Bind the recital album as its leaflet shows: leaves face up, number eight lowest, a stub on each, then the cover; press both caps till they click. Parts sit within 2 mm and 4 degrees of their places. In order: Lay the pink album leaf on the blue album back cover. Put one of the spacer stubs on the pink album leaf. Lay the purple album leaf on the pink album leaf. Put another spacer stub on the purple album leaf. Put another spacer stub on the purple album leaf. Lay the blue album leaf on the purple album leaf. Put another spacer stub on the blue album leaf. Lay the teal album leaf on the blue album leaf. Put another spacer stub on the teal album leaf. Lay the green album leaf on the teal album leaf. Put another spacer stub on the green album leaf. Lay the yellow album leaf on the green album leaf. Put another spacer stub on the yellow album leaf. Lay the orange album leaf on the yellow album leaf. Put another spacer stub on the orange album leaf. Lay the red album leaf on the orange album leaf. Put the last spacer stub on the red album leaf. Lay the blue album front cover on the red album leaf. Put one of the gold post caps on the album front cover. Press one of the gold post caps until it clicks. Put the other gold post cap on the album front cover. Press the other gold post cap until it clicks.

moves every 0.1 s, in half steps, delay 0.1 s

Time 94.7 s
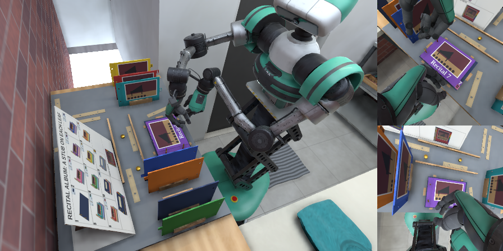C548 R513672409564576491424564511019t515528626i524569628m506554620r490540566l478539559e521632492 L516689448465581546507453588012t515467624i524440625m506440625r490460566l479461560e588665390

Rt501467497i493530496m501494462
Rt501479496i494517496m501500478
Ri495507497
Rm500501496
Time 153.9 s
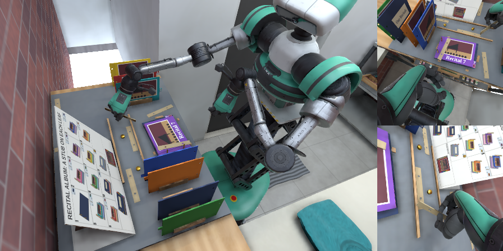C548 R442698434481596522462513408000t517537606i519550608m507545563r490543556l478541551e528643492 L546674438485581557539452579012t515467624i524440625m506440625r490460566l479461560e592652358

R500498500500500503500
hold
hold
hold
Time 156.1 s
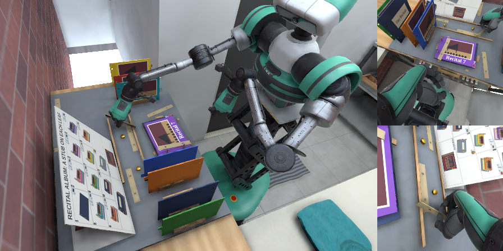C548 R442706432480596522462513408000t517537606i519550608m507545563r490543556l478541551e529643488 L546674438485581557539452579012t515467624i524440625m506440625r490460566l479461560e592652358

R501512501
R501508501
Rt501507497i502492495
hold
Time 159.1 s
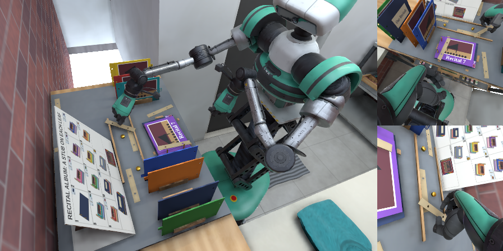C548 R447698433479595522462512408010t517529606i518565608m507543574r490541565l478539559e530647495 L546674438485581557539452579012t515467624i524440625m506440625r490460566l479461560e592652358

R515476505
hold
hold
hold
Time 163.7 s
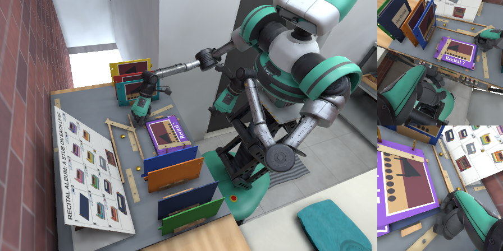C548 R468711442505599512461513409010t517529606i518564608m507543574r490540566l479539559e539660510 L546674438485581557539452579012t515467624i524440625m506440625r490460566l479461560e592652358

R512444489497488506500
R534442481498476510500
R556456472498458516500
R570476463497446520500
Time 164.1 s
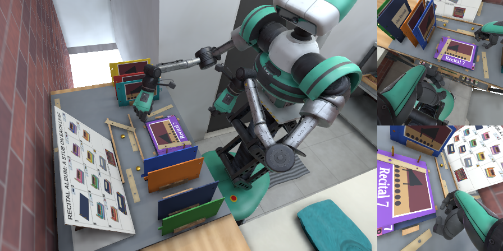C548 R472699439497599510472509404010t517529606i518564608m507543574r490540566l479539559e539659512 L546674438485581557539452579012t515467624i524440625m506440625r490460566l479461560e592652358

R573486461495440521500
R572492462497438520500
R566492462497438517500
R563494462498438516500
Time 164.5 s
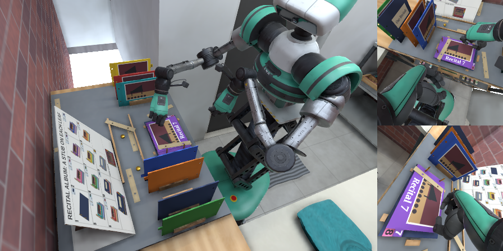C548 R487697430478598502516506401010t517529606i518564608m507543574r490540566l479539559e542661516 L546674438485581557539452579012t515467624i524440625m506440625r490460566l479461560e592652358

R559494463498438516500
R556494463497436514500
R552494464497436511500
R549494467498438510500
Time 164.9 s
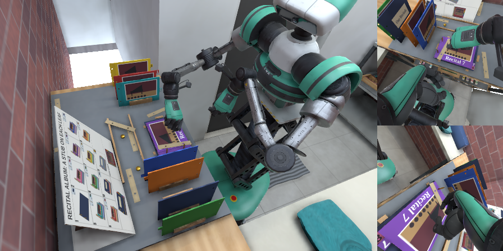C548 R499696422469594488559509420010t517529606i518564608m507543574r490540566l479539559e541661514 L546674438485581557539452579012t515467624i524440625m506440625r490460566l479461560e592652358

R546496467501438510500
R545498466500436508500
R543498467500436508500
R540498467500436506500
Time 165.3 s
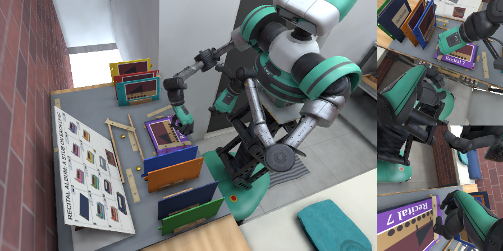C548 R510695414471592473589515456010t517529606i518564608m507543574r490540566l479539559e538659507 L546674438485581557539452579012t515467624i524440625m506440625r490460566l479461560e592652358

R538500467501436504500
R535504467503436503500
R533506468503436503500e484470440
R530508468503436500500e483464439
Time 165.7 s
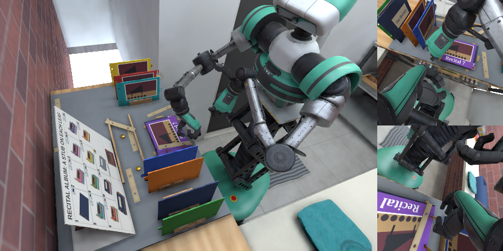C548 R518696406484591463598518503010t517529606i518564608m507543574r490540566l479539559e536655496 L546674438485581557539452579012t515467624i524440625m506440625r490460566l479461560e592652358

R529516470503438500500e487460432
R526522469503442497500e496462429
R517526478503456497500
R510528487501472499500
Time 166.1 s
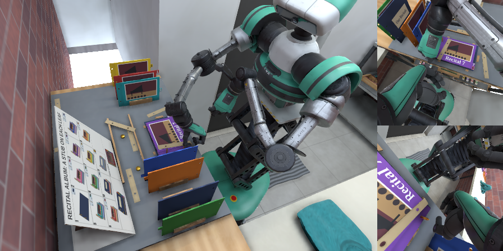C548 R525701399502592462587517546010t517529606i518564608m507543574r490540566l479539559e533646481 L546674438485581557539452579012t515467624i524440625m506440625r490460566l479461560e592652358

R506516494501486499500
hold
hold
hold
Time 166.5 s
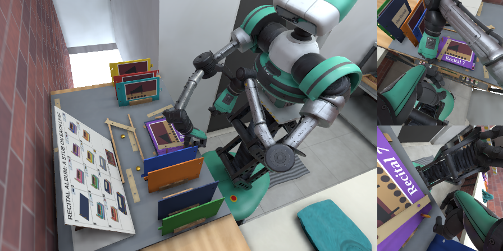C548 R526704398507593463582516554010t517529606i518564608m507543574r490540566l479539559e535645475 L546674438485581557539452579012t515467624i524440625m506440625r490460566l479461560e592653358

hold
R499510501
R497522503
R497526503499500501500
R497522503
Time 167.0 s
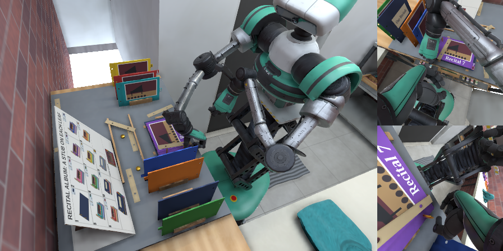C548 R526707399507593463583516554010t517529606i518564608m507543574r490540566l479539559e535646475 L546674438485581557539452579012t515467624i524440625m506440625r490460566l479461560e592653358

R494514506
R493504504
R491498503
R491496503
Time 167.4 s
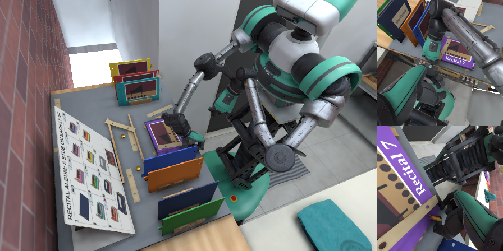C548 R525711399506592462582517554010t517529606i518564608m507543574r490540566l479539559e536647475 L546674438485581557539452579012t515467624i524440625m506440625r490460566l479461560e592653358

R493498504
R494498503
hold
hold
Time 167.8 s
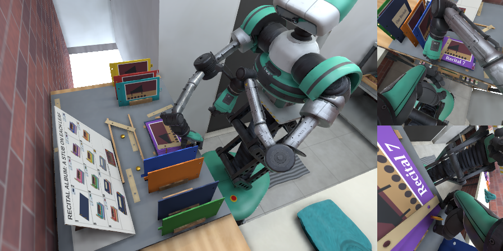C548 R523710400506592462582517554011t517529606i517565608m507544574r490540566l479539559e535646475 L546674438485581557539452579012t515467624i524440625m506440625r490460566l479461560e592653358

R499498501
hold
Ri500498499
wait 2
R499498496
R499498490
R495496489
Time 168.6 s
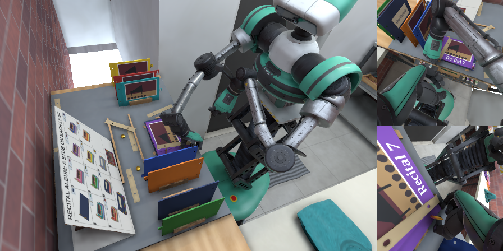C548 R523710399506593463583517554011t517529606i517565608m507544574r490540566l479539559e536646474 L546674438485581557539452579012t515467624i524440625m506440625r490460566l479461560e592653358

R490496493i500497499e500486483
R490498498e496486493
R493500504e496494501
R497500508e497500506
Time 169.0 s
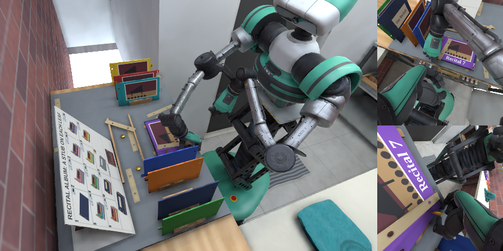C548 R521710398506592462583517554010t517529606i518564607m507544574r490540566l479539559e535643471 L546674438485581557539452579012t515467624i524440625m506440625r490460566l479461560e592652358

R497500508
R498498504i500501501
hold
hold
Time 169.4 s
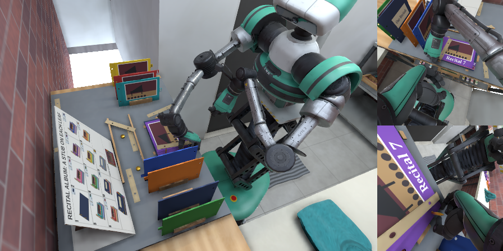C548 R521710399506592462582517554010t517529606i518564608m507544574r490540566l479539559e535643472 L546674438485581557539452579012t515467624i524440625m506440625r490460566l479461560e592652358

hold
Ri500501500
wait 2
R501486499
R504472496
R504454496
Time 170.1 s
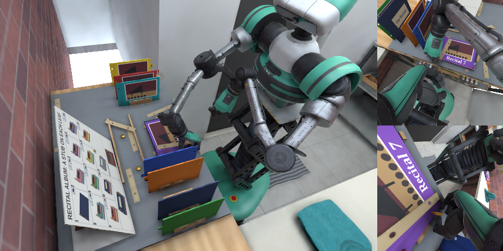C548 R521709399506593463582517554010t517529606i518564608m507544574r490540566l479539559e535642472 L546674438485581557539452579012t515467624i524440625m506440625r490460566l479461560e592652358

R501442499
R500446500
R500460500
R501478499
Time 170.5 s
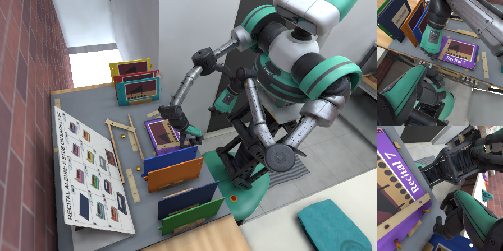C548 R521699398506592462582517554010t517529606i518565608m507544574r490540566l479539559e532640475 L546674438485581557539452579012t515467624i524440625m506440625r490460566l479461560e592652358

hold
hold
hold
R503496503500516500500t500494500i499506500
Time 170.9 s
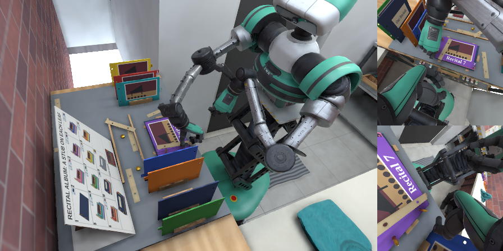C548 R521697398506592462582517554010t517529606i518565608m507544574r490540566l479539559e532639475 L546674438485581557539452579012t515467624i524440625m506440625r490460566l479461560e592652358

R503496506499532501500
R504496510497548503500
R504494510496560501500
R504494507497566500500e497528566
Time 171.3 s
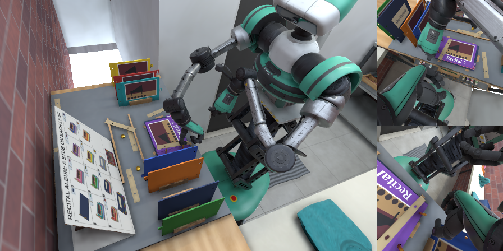C548 R521696399494592461594519529019t517523606i517570608m507544574r490540566l479539559e531643482 L546674438485581557539452579012t515467624i524440625m506440625r490460566l479461560e592652358

R503494506499566499500
R498496504499566496500
R494496503500566494500
R491496503502566490500
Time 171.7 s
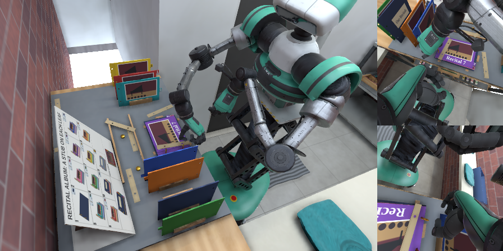C548 R520695400477592468596517480019t517523606i517571608m507544574r490540566l479539559e530648495 L546674438485581557539452579012t515467624i524440625m506440625r490460566l479461560e592653358

R487494504503566486500
R483496508505564485500
R480496508505564482500
R474496511506562478500
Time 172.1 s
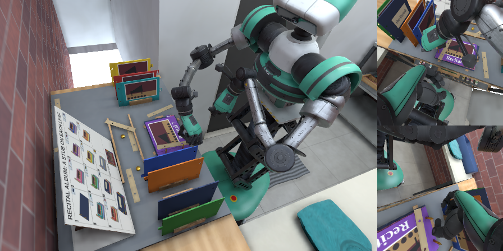C548 R517695402475595483576509436019t517523606i517571608m507544574r490540566l479539559e532651502 L546674438485581557539452579012t515467624i524440625m506440625r490460566l479461560e592653358

R473498515508560476500
R468500519508560473500
R467502520506556472500
R473510518505540476500
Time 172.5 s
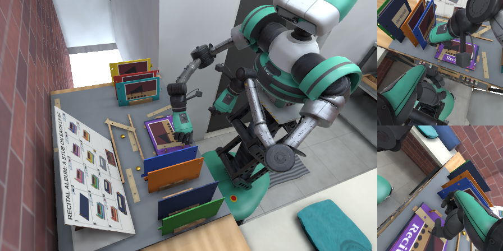C548 R511695406490599497541501409019t517523606i517571608m507544574r490540566l479539559e533653505 L546674438485581557539452579012t515467624i524440625m506440625r490460566l479461560e592653358

R481514512503526483500
R490510507503514492500
hold
hold
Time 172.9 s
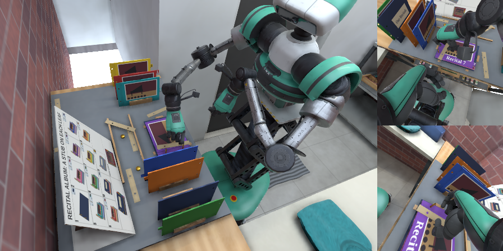C548 R508698409501600500525500403019t517523606i517571608m507544574r490540566l479539559e534654506 L546674438485581557539452579012t515467624i524440625m506440625r490460566l479461560e592653358

hold
hold
R501518499
R501540499499498501500
R501546499e509510497
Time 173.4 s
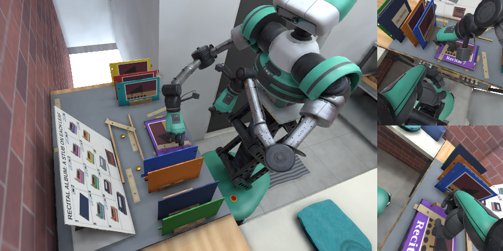C548 R508701408500600500525500403019t517523606i517571608m507544574r490540566l479539559e534654506 L546674438485581557539452579012t515467624i524440625m506440625r490460566l479461560e592653358

R500538497
R500528500
R501522501
hold
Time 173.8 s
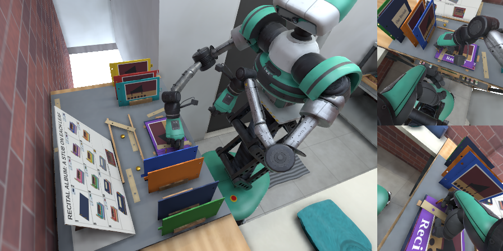C548 R508709408500600500526500403019t517523606i517571608m507544574r490540566l479539559e536656505 L546674438485581557539452579012t515467624i524440625m506440625r490460566l479461560e592652358

R500502500
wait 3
Rt500505501i501495500
hold
Ri500495500
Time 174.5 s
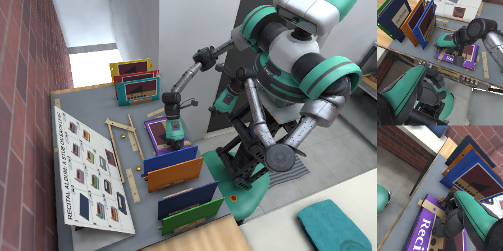C548 R508710408500600500526500403018t517524606i517569608m507544574r490540566l479539559e536656505 L546674438485581557539452579012t515467624i524440625m506440625r490460566l479461560e592652358

Rt500503500i500495500
Ri500495500
Rt501502500i501495500
Rt501503500i501495500
